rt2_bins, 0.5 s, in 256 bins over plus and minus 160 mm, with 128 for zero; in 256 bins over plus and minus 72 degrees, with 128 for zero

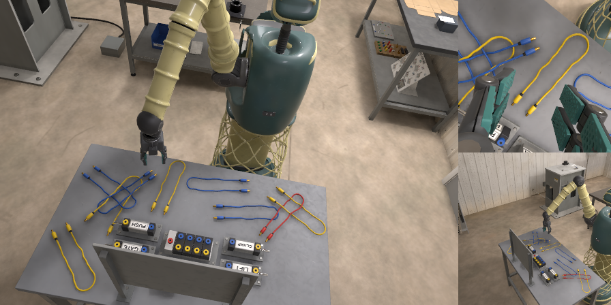R 540 -467 229, -9 -2 -100, -24 97 0, 58. Base. Camera 1300 -244 1299, -61 5 -79, -6 99 11

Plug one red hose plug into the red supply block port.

0 168 231 97 122 151 187 159 128 128 128
